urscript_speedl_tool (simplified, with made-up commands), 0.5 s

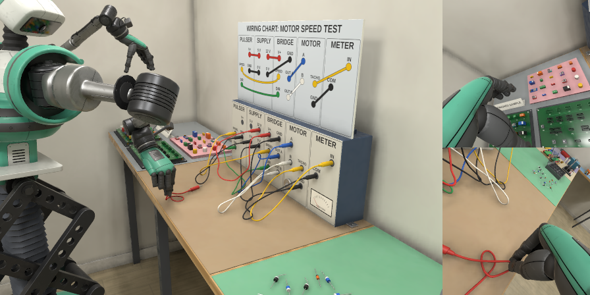R -164 470 1024, 6 100 5, 66 0 -75, 0, tips 14 43 125, 17 52 126, 6 45 63, -10 43 56, -22 42 51. L -320 157 1489, 0 100 0, -70 0 -71, 96, tips 15 12 123, 21 -106 124, 4 -106 125, -13 -107 122, -28 -104 102. Base. Camera 510, 0 31 95, 100 1 0

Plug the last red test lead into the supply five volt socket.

right: speedl(in_tool([-0.001, 0.000, 0.026, 0.00, 0.00, 0.00]), a=5)
right: rq_move(207)
right: set_thumb([-0.002, -0.081, 0.013])
right: set_index([-0.010, 0.080, 0.016])
right: set_middle([0.000, 0.001, 0.018])
right: set_ring([0.001, -0.004, 0.013])
right: set_little([0.000, -0.004, 0.013])
left: speedl(in_tool([0.000, 0.000, 0.000, 0.00, 0.00, 0.00]), a=5)
left: rq_move(0)
left: set_thumb([0.000, 0.000, 0.000])
left: set_index([0.000, 0.000, 0.000])
left: set_middle([0.000, 0.000, 0.000])
left: set_ring([0.000, 0.000, 0.000])
left: set_little([0.000, 0.000, 0.000])
set_base([0.000, 0.000, 0.000])
